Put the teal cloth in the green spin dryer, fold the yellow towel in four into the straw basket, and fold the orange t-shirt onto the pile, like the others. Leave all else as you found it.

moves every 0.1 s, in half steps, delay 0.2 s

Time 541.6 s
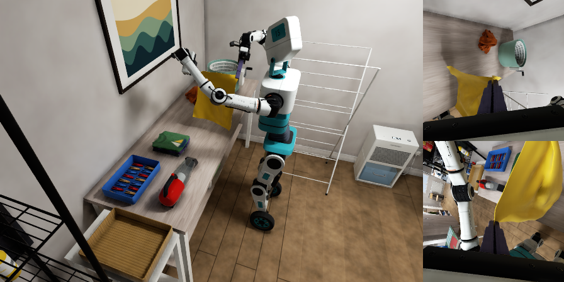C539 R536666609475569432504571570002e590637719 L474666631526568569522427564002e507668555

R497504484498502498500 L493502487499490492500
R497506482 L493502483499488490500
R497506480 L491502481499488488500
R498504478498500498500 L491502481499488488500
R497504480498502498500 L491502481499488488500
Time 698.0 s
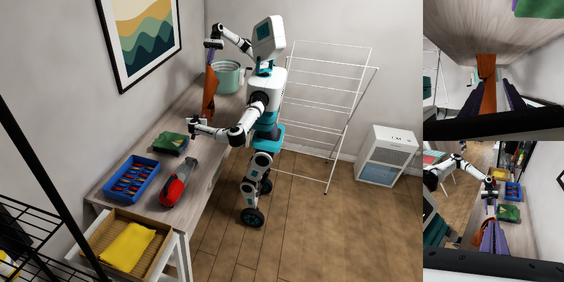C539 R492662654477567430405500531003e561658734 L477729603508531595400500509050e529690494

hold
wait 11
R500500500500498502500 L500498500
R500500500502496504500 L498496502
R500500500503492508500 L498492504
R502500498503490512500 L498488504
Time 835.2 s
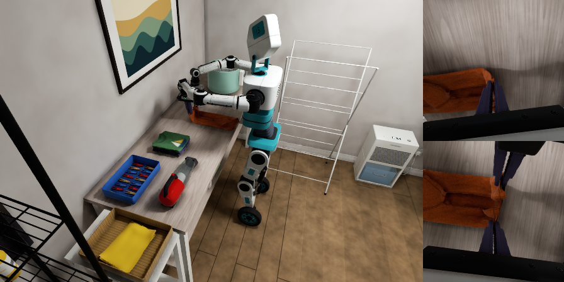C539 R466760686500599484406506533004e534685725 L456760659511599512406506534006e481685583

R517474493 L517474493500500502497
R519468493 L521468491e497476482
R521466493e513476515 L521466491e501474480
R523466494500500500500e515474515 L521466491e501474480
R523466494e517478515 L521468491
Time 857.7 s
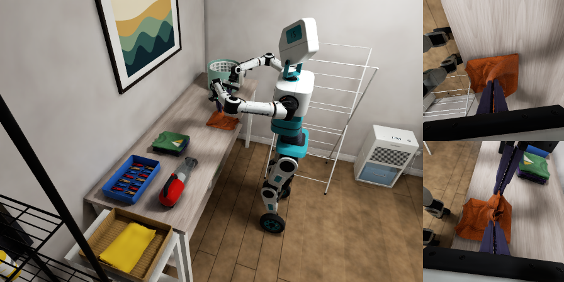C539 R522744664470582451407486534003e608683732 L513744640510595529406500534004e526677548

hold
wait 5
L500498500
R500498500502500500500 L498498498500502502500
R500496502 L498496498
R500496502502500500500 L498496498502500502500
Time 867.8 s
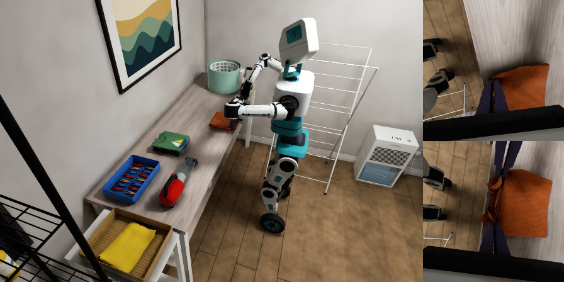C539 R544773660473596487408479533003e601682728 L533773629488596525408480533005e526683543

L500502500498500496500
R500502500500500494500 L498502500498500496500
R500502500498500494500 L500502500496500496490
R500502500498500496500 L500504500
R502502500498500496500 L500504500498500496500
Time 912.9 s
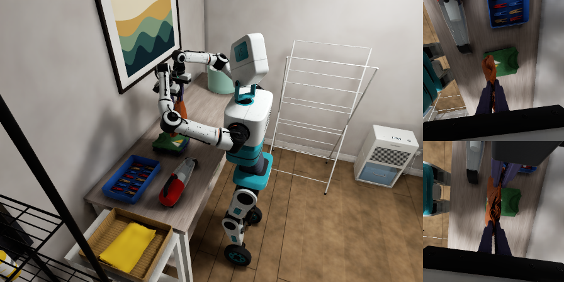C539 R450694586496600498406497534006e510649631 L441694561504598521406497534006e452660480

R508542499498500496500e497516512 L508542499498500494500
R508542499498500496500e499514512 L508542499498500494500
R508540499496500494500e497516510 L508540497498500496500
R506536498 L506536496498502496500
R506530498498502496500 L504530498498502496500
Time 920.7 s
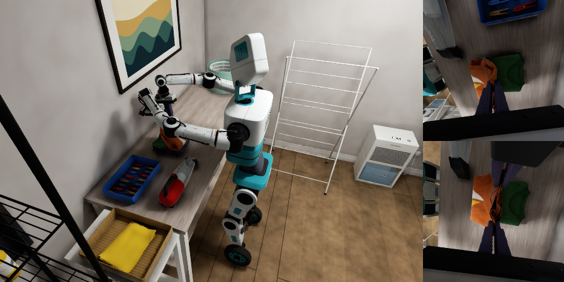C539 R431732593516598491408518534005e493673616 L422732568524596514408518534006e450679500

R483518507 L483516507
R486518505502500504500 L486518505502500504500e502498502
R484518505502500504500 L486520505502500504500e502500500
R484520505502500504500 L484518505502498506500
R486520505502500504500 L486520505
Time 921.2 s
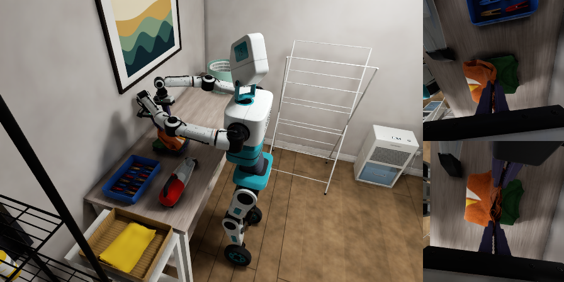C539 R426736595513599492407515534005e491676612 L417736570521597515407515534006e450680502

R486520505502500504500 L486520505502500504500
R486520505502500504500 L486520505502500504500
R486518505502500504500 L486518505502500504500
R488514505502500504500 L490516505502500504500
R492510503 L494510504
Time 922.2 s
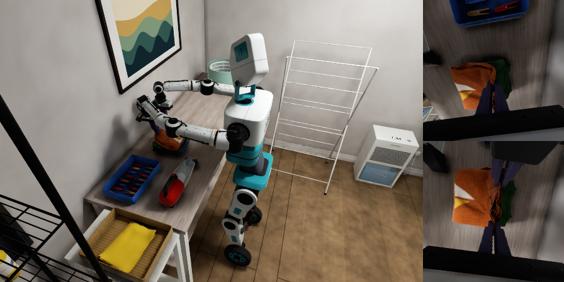C539 R420744597507600493406509534005e490680609 L411744572515597517406509533006e451683504

R498506500500500502507 L496506500
R494512502502500502500 L496512502502502502500
R492516503502500504490 L494518504502502504500
R492518501502498504500 L492520501502500504500
R492520505502498504500 L490520503502500506500
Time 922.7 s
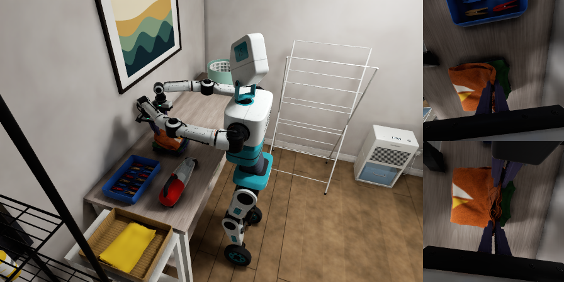C539 R419747597505600494406507534005e490681610 L410747572513598518406507534006e451684504

R490520505502500506500 L490520503502500506500
R492520503502500506500e501500514 L492522503502500504500
R494522502502500506500 L494522504502500504500
R492522501502500506500 L494522504502500506500
R494520504502500504500 L494520502502500506500
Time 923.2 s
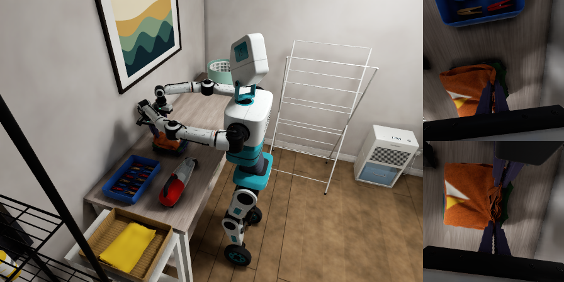C539 R417752598501600496406502533005e491682613 L408752573509598519406502534006e450687503

R494520502502500504500 L494518502502500504500
R496516502502502504500 L496514500502500502500
R496510502 L498510502502500502500
R498506502500500502500
hold
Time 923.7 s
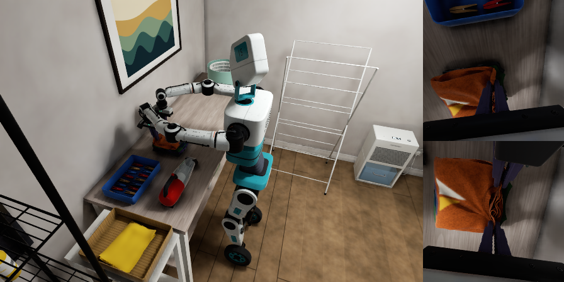C539 R416756599497600497406498534005e491684615 L407756573506598521406498534006e450690501

L498502500
hold
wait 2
R502500500502500498508 L502496500
R502498498502500498490 L504494500498500500500
R504498498500500498500 L504492498498500498500
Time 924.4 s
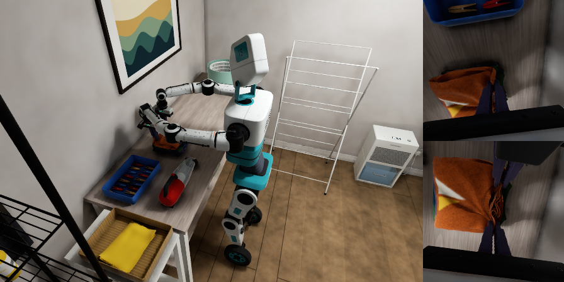C539 R416756599497600497406498533005e492684615 L407757573506598521406498534006e450690501

R506496498 L504492498498500498500
R508496499500500496500 L504494500498500498500
R510498497500502496500 L508496499498500496500
R510500495498502496500 L508500497
R510500497498500496500 L506500496498500496500
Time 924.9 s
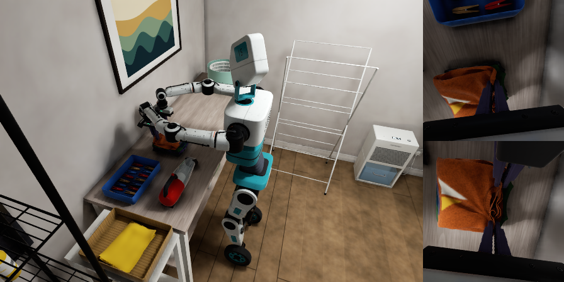C539 R418755598500600497406501534005e492683615 L408755573508598519406501534006e450689502

R510502497498500496500 L506500498
R510502497498500496500 L508500499498500496500
R508500497498500496500 L506500496
R506500496 L504500498500500498500
R504502498 L502500498500500498500
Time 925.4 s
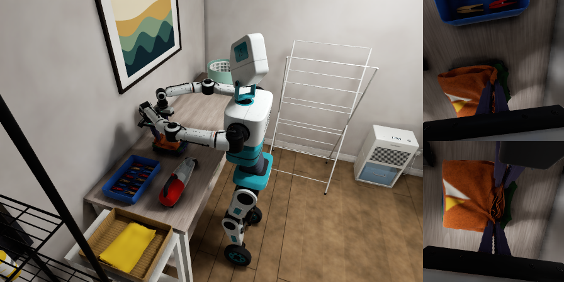C539 R420755597503600496406504534005e492683616 L410754572511598518406504533006e450689502

R502502500
hold
hold
hold
R502496498500500498500 L502498500
R504492498500500498508 L504492500
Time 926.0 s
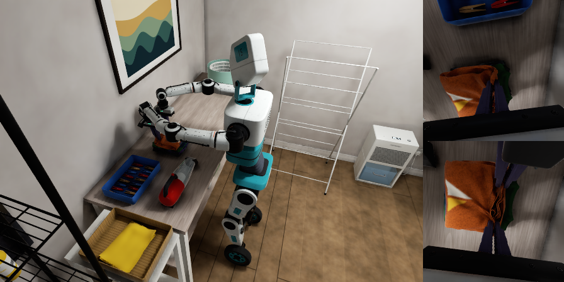C539 R421755597503600496406505534005e492683616 L411754572512598518406505533006e450689502

R504484498498500498500 L504484496500500498500
R506478498498500498507 L508476497
R508470497498500498500 L510470497498502498500
R510466497500500496490 L512468495498502496500
R510464497498500496500 L514466497e498474496
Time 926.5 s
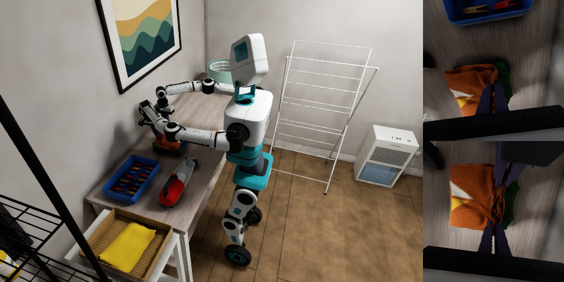C539 R422750596505600495406507534006e492681617 L412750571513598517406506534006e450687501

R510466497498500496500 L512468495498500496500e500476494
R510466497498500496500 L512466495
R510466497 L512468495
R512470495 L515470493500500498500
R516468495498500498500 L516470495500500496500
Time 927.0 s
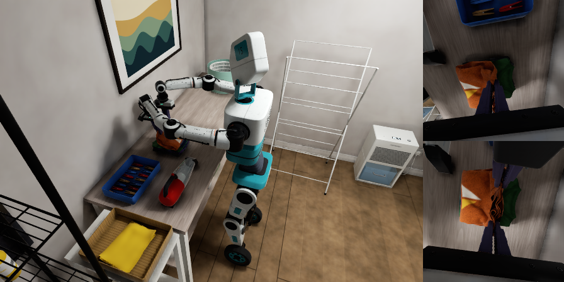C539 R425741595508599494406510533005e493676617 L416741570515598516406509534006e449681499

R521470493 L521470493
R521474493500500498500 L521472493
R523474494 L523474492
R523472492e513478515 L523474492
R523474492 L523474492e501482480
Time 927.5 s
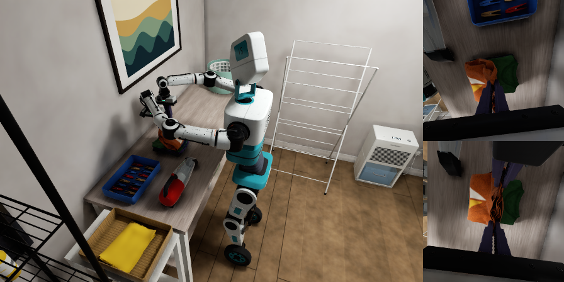C539 R430733594509599493406511533005e495671622 L421733568516597516406510534006e449679494

R523474492 L525474492e501478480
R523472492 L523472492e499486486
R523474492 L523474492e499490488
R523476492 L523476492
R524476494 L525476492
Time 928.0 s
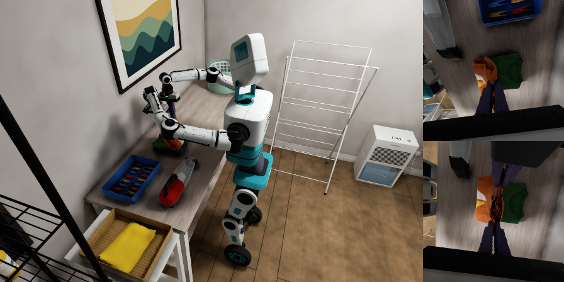C539 R436725591509599493406511533005e498666626 L427726566516597516406510534006e449675489

R527478492 L525478492
R527480492500500500500 L525480492
R527482490 L529482490500500502500
R529486490500500502500 L531486490
R531488488 L531488488
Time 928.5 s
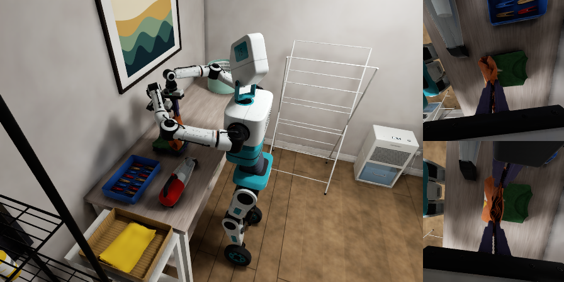C539 R443720589509599494406510533005e502662630 L434720564516597516406509534006e449672484

R531488488500500502500e519482517 L531488490500502500500
R531488488e517482513 L531488490502500502500
R531488490502500502500 L531488488502500502500
R531488490 L531488488500500502500
R531488490 L531490490500500502500
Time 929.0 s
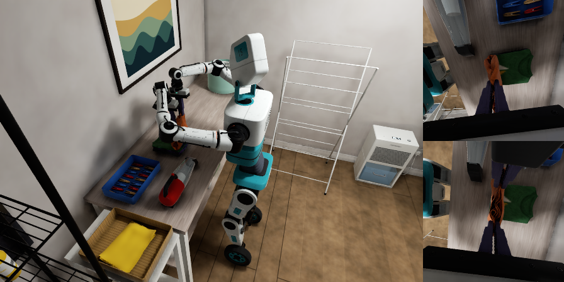C539 R452717586506600494406507533005e507659635 L442717561513598518406507534006e449671478

R531494490500500500500 L531494490e503490482
R531500488500500502500 L529498488
R529504490 L529502490500502500500
R525506492 L525506492
R516504495 L517506493
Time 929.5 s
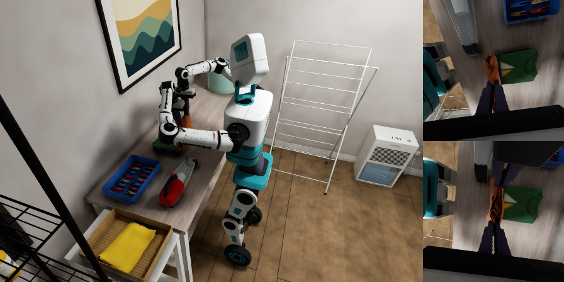C539 R460715583504600495406506533005e510657639 L451715558512598518406505534006e450670474

R510504497 L510504497
L506502498
hold
hold
hold
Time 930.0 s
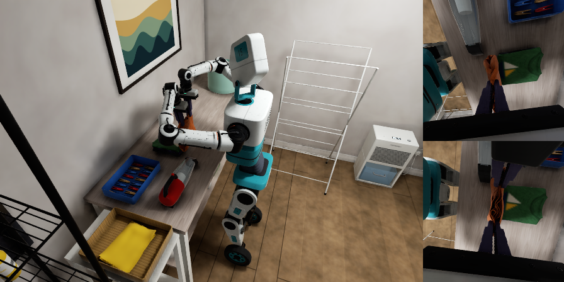C539 R462716582505600495406506533005e511657640 L453716557512598518406505534006e450670472

hold
hold
hold
hold
R500500498500500500509
R500502500 L498502500
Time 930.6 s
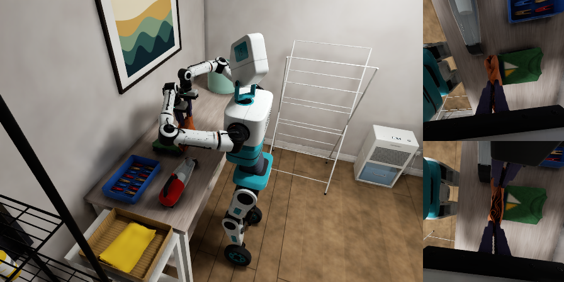C539 R462716582505600495406506533005e511657640 L453716557512598518406506534006e450670472

R498506500500500500490 L498508502
R496514502 L496514502
R494520502 L494518502500498498500
R492520503500502498500 L490520503
R488518505 L488520503500500498500
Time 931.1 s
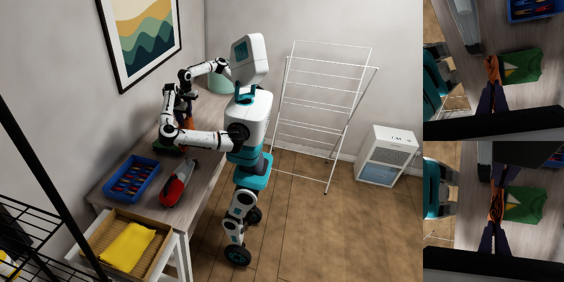C539 R462718582505600495406506533005e510659640 L453718557512598517406506534006e449672473

R484516505500500498500 L486516505498500496500
R481512507498500496500 L481512507498500496500
R479508509498500496500 L479508509498500496500
R477506508498500496500 L477506508498500496500
R477504508498500494500 L477504508498500494500
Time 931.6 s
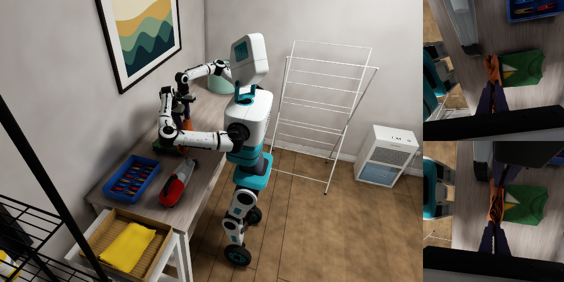C539 R457723584508599494406510533005e507662638 L448723559516597517406510533006e449674475

R477504508498500494500e487502483 L477504508498500494500
R476504506498500496500 L477504508498500496500
R476504506498500496500 L477504506498500496500
R477506508498500496500 L477506506498500496500
R479508509498502496500 L477508508498500496500
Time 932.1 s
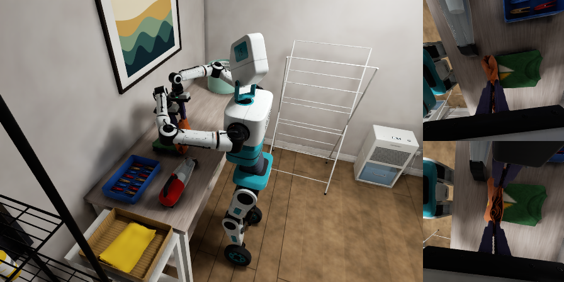C539 R451724586513599492407515533005e504664634 L442724561520597515407515533006e448675480

R479510509 L477510508
R477512508500500498500 L477512508
R477512506 L477512508500500500500
R477512506 L477512506498500498500e503498516
R477512508500500500500 L477512506
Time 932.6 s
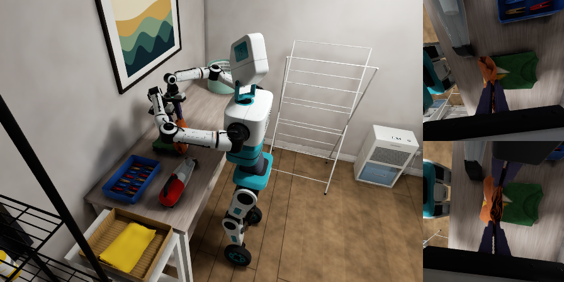C539 R445727588516598491407518533005e500667630 L436727563523596514407517533006e448677486

R479512509 L477512508
R477512508500500498500 L479514509
R477512506 L479512509500500498500
R477512506500500498500 L477512506
R479514509 L477512508
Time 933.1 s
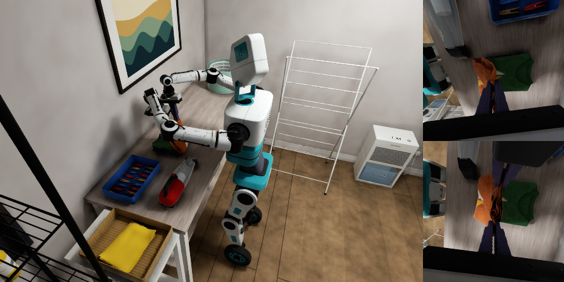C539 R439730590517598491408519533005e497670624 L430730565525596513408519533006e448678491

R479516509 L479514507
R479516507500500502500 L481516507
R481518507 L479518507500500502500
R481520507502500504500 L481520507500500504500
R481520507 L483520507502500504500
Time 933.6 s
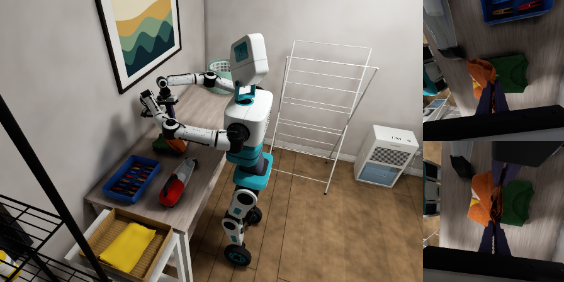C539 R433734592517598490408519533005e494673619 L424734567525596513408520533006e449680497

R484520505502500504500 L483520507502500504500
R484520505 L482520505502500504500
R483520507502500504500 L481520507502500504500
R483520507 L481520507
R484520505502500504500 L483520507502500504500
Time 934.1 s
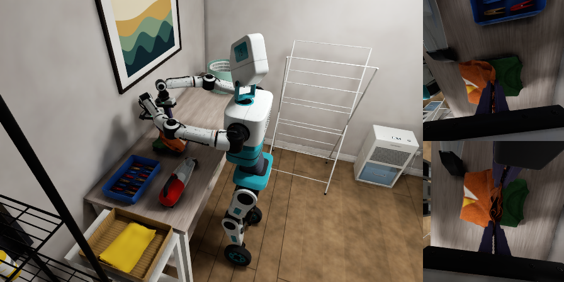C539 R429739594514599492407516533005e492677616 L420740569522597514407516533006e450682499

R484522505502500504500 L484522505
R484522505502500506500e496504496 L486522505502500506500
R486524505502500506500 L488524505502500506500
R488522505502500506500 L488524503502500506500
R490524503502502506500 L488524503504500506500
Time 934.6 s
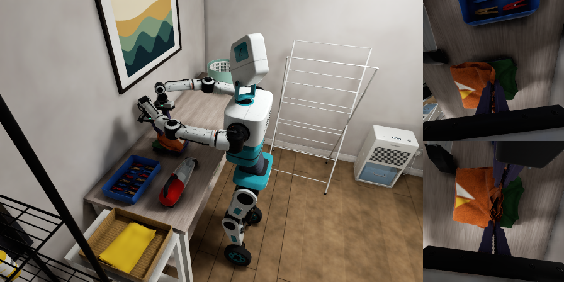C539 R425745596510599493406512533005e492679614 L415745570518597516406512533006e450685501

R490522503502502506500 L492520503504500506500
R492516503502500504500 L494514502
R496508502 L494510502500500502500
R498504500500500502500
hold
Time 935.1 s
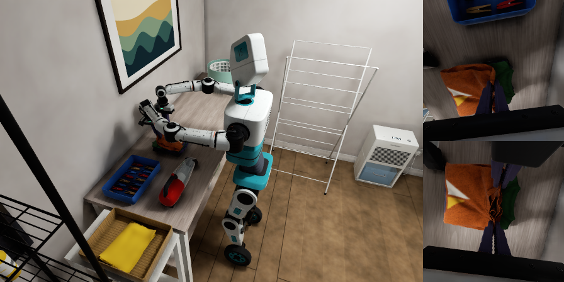C539 R422751596506600495406507534005e492681615 L413751571514598517406507533006e450687500

hold
hold
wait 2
L500500500
R498502500 L500502500500500502500
R498504500502500502508 L498504500
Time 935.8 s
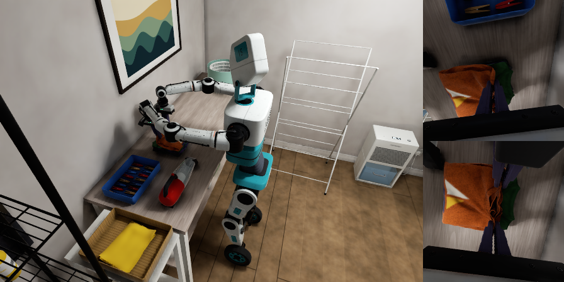C539 R422751596505600495406507534005e492681616 L413751571513598517406507533006e450687500

R498506502 L498504500
L498504502502500500500
R498504500 L498504502502500502500
R498504500500500502506 L498504500
R498504500 L498504500e500494496
